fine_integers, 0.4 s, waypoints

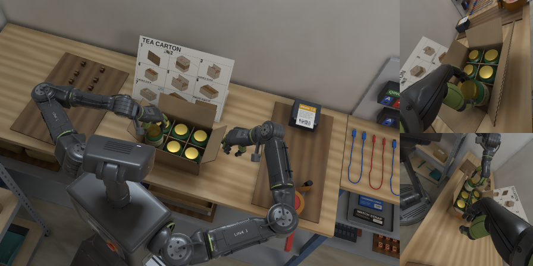R 473 -92 245, -1 0 -100, -32 95 0, 18, tips 15 30 125, 21 63 125, 4 63 125, -12 64 121, -28 66 109. L 372 217 172, -1 0 -100, -92 39 1, 48, tips 16 -14 125, 24 -76 126, 7 -78 126, -10 -43 56, -22 -42 51. Base. Camera -219 -421 1582, 43 30 -85, 66 -75 7
47255,-9249,24490,5104,-30940,-10,1784,1480,3036,12473,2115,6299,12539,388,6340,12490,-1218,6436,12143,-2805,6629,10945,37159,21720,17216,17371,-26104,-99,4790,1552,-1429,12464,2401,-7648,12551,673,-7789,12561,-1048,-4260,5584,-2205,-4216,5085,0,0,0

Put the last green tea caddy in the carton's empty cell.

47270,-9247,24469,5109,-30941,-14,1787,1468,3026,12454,2113,6292,12549,390,6355,12497,-1219,6480,12140,-2791,6700,10941,37178,21734,11273,17380,-26106,-97,3294,1641,-3266,12192,2254,-6801,12415,649,-6776,12326,-1070,-4285,5557,-2136,-4134,5138,12,-5,-2
